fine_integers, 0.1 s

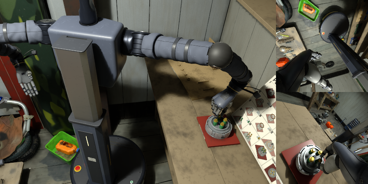R 60 -621 896, 1 0 -100, -72 70 -1, 8, tips 15 30 124, 15 64 125, 7 43 72, -10 40 63, -22 40 57. L 11 376 912, -63 -77 -9, -1 -11 99, 96, tips 15 12 123, 21 -106 124, 4 -106 125, -13 -107 122, -28 -104 102. Base. Camera -802 -437 1798, 70 19 -69, 25 -97 -1
5988,-62064,89571,-12146,28859,-55,833,1516,2992,12407,1527,6380,12490,670,4269,7208,-992,4018,6263,-2175,3977,5725,1094,37639,91185,16102,-5166,-5583,9600,1507,1202,12308,2107,-10568,12423,399,-10621,12530,-1252,-10690,12154,-2813,-10438,10222,0,0,0

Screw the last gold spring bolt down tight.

6077,-62054,89562,-17822,25857,-135,855,1531,2978,12407,1513,6346,12481,570,4369,7408,-995,4041,6387,-2100,3878,5962,1111,37650,91181,16099,-5166,-5580,9600,1507,1202,12308,2107,-10568,12423,399,-10621,12530,-1252,-10690,12154,-2813,-10438,10222,1,-5,4
